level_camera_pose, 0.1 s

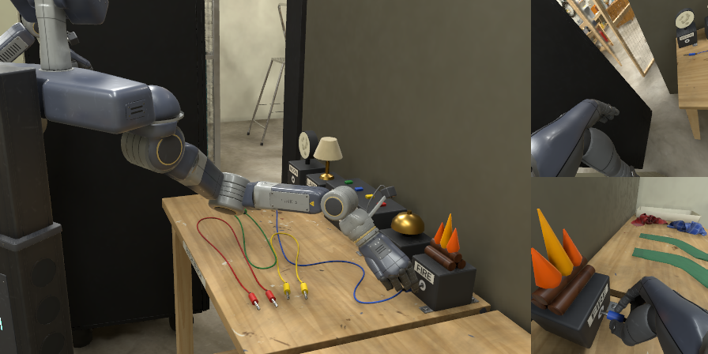R 328 630 1099, 51 84 19, 34 0 -94, 5, tips 15 33 124, 16 60 125, 6 45 63, -10 43 56, -22 42 51. L -540 332 1673, 0 100 0, -51 0 -86, 96, tips 15 12 123, 21 -106 124, 4 -106 125, -13 -107 122, -28 -104 102. Base. Camera 676, 1 33 94, 100 -2 0
R582657525551584519534500406005t500500500i500500500m500500500r500500500l500500500 L365583668500600500449500414096t500500500i500500500m500500500r500500500l500500500 B500500500

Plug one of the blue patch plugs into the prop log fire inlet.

R580659523551584519534500406008t501498500i500501500
